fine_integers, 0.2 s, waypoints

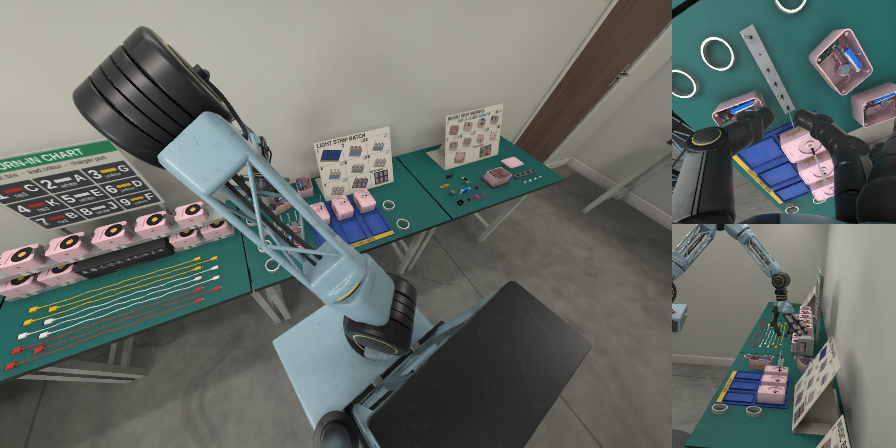R 688 8 990, 8 -7 -99, 74 -66 10, 22, tips 0 -24 175, 30 124 157, 0 22 178, -30 122 159. Camera 1 162 1698, 49 -34 -80, -57 -82 0
68800,766,98997,27774,12502,670,2194,0,-2370,17543,3034,12431,15713,0,2153,17826,-3034,12208,15935

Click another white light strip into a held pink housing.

69406,3950,97532,26658,14846,831,2165,0,-2343,17540,3034,12439,15704,0,2151,17829,-3034,12551,15605
